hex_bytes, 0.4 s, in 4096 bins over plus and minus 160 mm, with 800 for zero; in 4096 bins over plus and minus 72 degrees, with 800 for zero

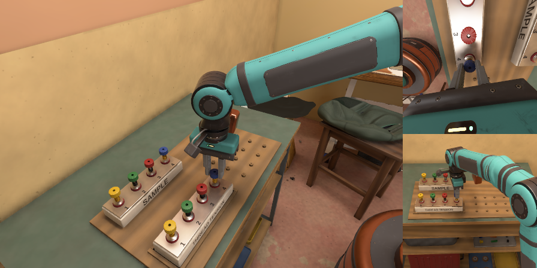R 15 458 454, 0 100 0, -92 0 38, 25. Camera 1279, -3 59 81, 100 4 0

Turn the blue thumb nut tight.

8008008007FF7FCABAFFC
